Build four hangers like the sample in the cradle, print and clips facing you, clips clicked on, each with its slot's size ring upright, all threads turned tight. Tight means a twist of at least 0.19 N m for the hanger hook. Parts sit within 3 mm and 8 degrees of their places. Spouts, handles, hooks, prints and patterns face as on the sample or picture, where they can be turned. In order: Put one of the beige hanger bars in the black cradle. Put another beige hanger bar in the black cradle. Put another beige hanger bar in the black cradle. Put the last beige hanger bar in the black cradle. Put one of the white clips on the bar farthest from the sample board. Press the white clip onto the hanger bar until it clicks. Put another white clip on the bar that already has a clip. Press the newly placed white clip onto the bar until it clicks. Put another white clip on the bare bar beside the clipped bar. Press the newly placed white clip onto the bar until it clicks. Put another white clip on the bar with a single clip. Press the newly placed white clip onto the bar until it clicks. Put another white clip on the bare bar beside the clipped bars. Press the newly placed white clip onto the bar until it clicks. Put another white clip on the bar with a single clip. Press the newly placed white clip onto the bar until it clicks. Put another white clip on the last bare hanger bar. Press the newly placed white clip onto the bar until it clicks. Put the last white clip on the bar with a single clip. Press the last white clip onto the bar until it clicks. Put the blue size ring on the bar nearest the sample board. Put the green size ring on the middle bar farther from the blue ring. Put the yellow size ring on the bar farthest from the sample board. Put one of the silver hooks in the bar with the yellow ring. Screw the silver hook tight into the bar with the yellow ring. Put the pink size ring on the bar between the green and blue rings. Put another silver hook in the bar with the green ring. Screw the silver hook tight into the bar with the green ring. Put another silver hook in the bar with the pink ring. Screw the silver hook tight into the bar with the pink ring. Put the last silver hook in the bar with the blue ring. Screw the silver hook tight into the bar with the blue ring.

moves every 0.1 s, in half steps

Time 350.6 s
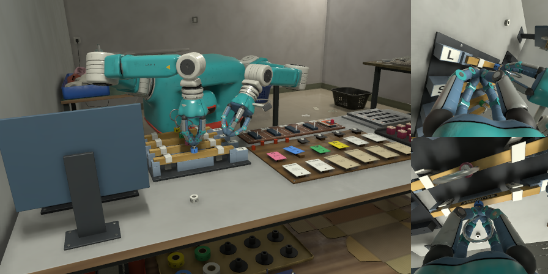C519 R486583481498600498574500433000t500494622i504500623m500505623r493500623e419532507 L511582494451571449516450415001t500507624i507500622m500493622r492500623e581556578

Rm498482488r521499485
Rt499512493i483499489m498482489r521499485
Rt499512493i483499489m498482489r521499485
Rt499512493i483499489m498482488r521499485
Rt500506497i491500495m499491495r511500494
R500496502t500500499i499500500m500500499r501500500
Rt500499500i501500500m500502500r499500500
Rt500498499i502500499m500502499r498500499
R498490500t500497499i503500499m500503499r497500499
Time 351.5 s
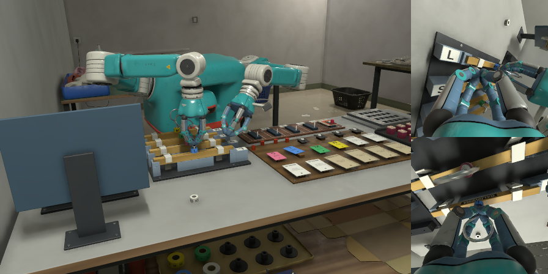C519 R486583481498600498574500433003t500491622i507500623m500508623r490500623e419532507 L511582494451571449516450415001t500507624i507500622m500493622r492500623e581556578

R498474500t500492500i511500500m500509500r492500500
R498464502500504500500t500490501i514500500m500512501r490500500
R500462502500510500500i511500500
R498466500500516498500i506500500
R498472500501520496500
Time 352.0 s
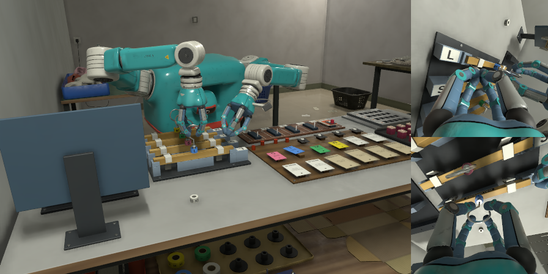C519 R486575480499600499568500427025t500481623i520500623m500519623r481500623e419529508 L511582494451571449516450415001t500507624i507500622m500493622r492500623e581556578

R498478502503532496500t500499500
R500488502500550498500
R500496502500570500500
R500498502500590500500e501488504
R500498502500600500500
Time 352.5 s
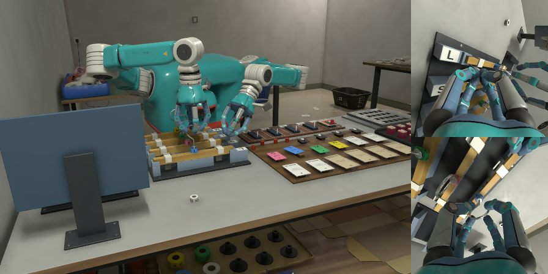C519 R486573480500600500523500403026t500480623i520500623m500520624r480500623e419527509 L511582494451571449516450415001t500507624i507500622m500493622r492500623e581556578

R500496502498606500500i499500500
R498498502498608500500e501488504
R498498502500608500500
R500496502500608500500
R500498502500608500500e503486507
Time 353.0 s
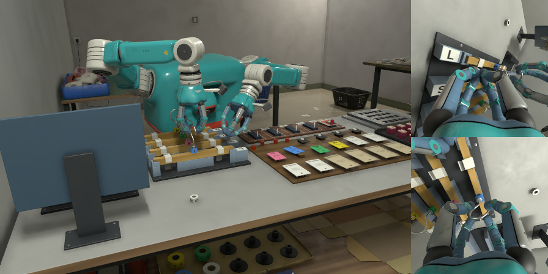C519 R486573480499600500425499433026t500480623i520500623m500520624r480500623e420524510 L511582494451571449516450415001t500507624i507500622m500493622r492500623e581556578

R500498502498598500500
R500496502498582500500r501500501
R498498498504558499500t500492500i509500500m500509500r492500501
R493502493514538501500t500485500i518500500m500515500r483500500
R492506488520526502500i519500499r481500499 L493500493
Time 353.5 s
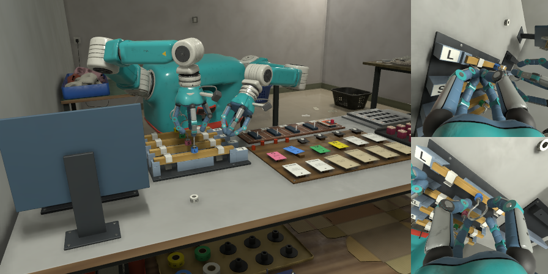C519 R485574480499600507401500486046t500470623i531500623m500529624r470500624e421523510 L511582494451571449516450415001t500507624i507500622m500493622r492500623e581556578

R490506486522522502500i509500500r490500499 L479502480
R490504486522520500500i502500500r498500500 L467506469
R488504486524522500500i498500500 L464510467
R490506488522522500500 L472514474
R492506488520520502500r501500500 L486512487
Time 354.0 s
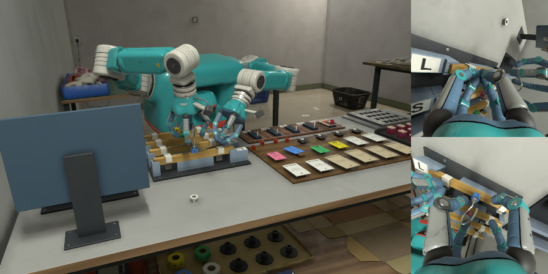C519 R483576476502596528400500506056t500465623i535500623m500535624r465500623e425528508 L504585487451571449516450415001t500507624i507500622m500493622r492500623e571557574

R494502491516514501500 L496506497
hold
hold
hold
R507498507 L500508502
